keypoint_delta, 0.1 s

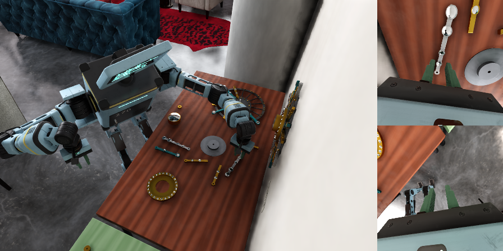R -472 922 603, 0 100 -1, -82 0 -57, 26. L 265 1060 748, 0 100 -1, -80 1 60, 26. Base. Camera 1120, 0 74 67, 100 0 0

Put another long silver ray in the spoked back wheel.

R500500500 L499506501
